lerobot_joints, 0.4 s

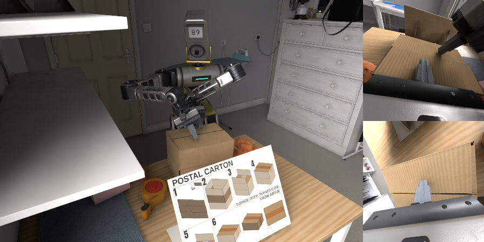R joints 93 45 -85 89 102 -74 40, 526 -150 970, 17 39 -91, 10 -92 -38, 0. L joints 108 -17 -115 103 43 -102 133, 436 -98 969, 94 9 -32, 10 -99 4, 0. Torso joints 355. Base. Camera 1409 -388 1495, -88 18 -44, 21 98 -2
{"right_j1.pos": 93.1, "right_j2.pos": 44.8, "right_j3.pos": -85.1, "right_j4.pos": 89.4, "right_j5.pos": 101.7, "right_j6.pos": -73.9, "right_j7.pos": 40.3, "right_grip.pos": 0, "left_j1.pos": 107.6, "left_j2.pos": -17.0, "left_j3.pos": -114.6, "left_j4.pos": 103.3, "left_j5.pos": 43.1, "left_j6.pos": -102.3, "left_j7.pos": 132.6, "left_grip.pos": 0, "t1.pos": 354.9, "forward.pos": 0.0, "left.pos": 0.0, "turn_left.pos": 0.0}

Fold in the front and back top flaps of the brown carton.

{"right_j1.pos": 92.9, "right_j2.pos": 44.5, "right_j3.pos": -85.3, "right_j4.pos": 88.9, "right_j5.pos": 101.5, "right_j6.pos": -73.8, "right_j7.pos": 40.1, "right_grip.pos": 0, "left_j1.pos": 108.4, "left_j2.pos": -13.0, "left_j3.pos": -115.2, "left_j4.pos": 104.5, "left_j5.pos": 42.0, "left_j6.pos": -99.5, "left_j7.pos": 131.1, "left_grip.pos": 0, "t1.pos": 354.6, "forward.pos": 0.0, "left.pos": 0.0, "turn_left.pos": 0.0}
